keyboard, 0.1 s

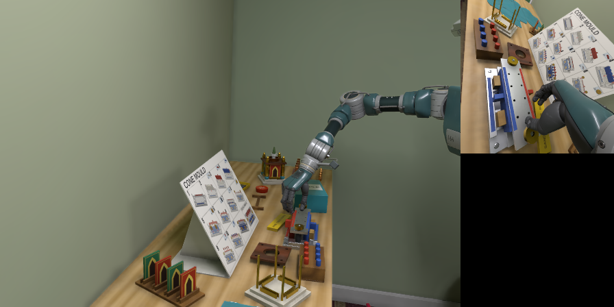R 249 534 1402, 1 100 0, -83 1 -55, 35, tips 21 22 125, 24 72 126, 6 72 125, -10 40 66, -21 39 60. Base. Camera 617, 1 24 97, 100 -3 0

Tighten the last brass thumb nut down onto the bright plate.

> w9 x1 thumb -2 0 0
